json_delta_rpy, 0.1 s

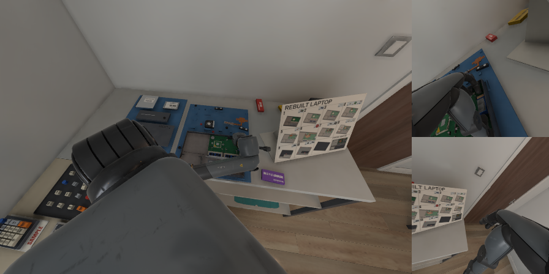R 581 -242 430, 0 0 -100, 100 0 0, 96, tips 17 -13 122, 29 106 123, 6 107 125, -18 107 121. L 494 216 21, 2 0 -100, -66 -75 -1, 31, tips 17 -13 108, 27 -77 109, 6 -45 64, -13 -42 57. Base. Head 48 55. Camera 99 53 661, 39 43 -82, 74 -68 0

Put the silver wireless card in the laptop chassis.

{"left": {"position": {"x": 0.2, "y": 0.1, "z": 3.8}, "grip": 0.34}}
